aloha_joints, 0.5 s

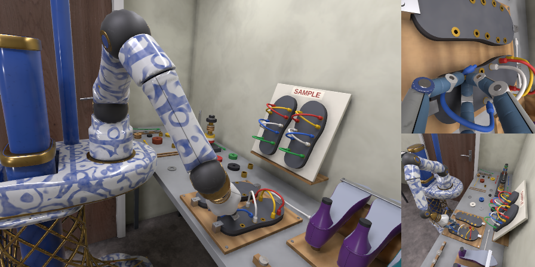R joints 95 49 26 108 34 44 -72, 332 -344 54, 61 34 -72, 73 -59 34, 2, tips 0 -15 146, 6 1 148, -5 1 148. Torso joints 533. Base. Camera -55 -769 451, 50 82 -29, 86 -49 9
[1.656, 0.848, 0.456, 1.877, 0.592, 0.772, -1.249, 0.01, 0.000, -0.015, 0.146, 0.006, 0.001, 0.148, -0.005, 0.001, 0.148, 0.533, 0.000, 0.000, 0.000]

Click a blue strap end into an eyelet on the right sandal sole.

[1.657, 0.859, 0.461, 1.875, 0.597, 0.763, -1.260, 0.37, 0.000, 0.019, 0.122, -0.036, -0.021, 0.100, 0.036, -0.021, 0.099, 0.533, 0.000, 0.000, 0.000]
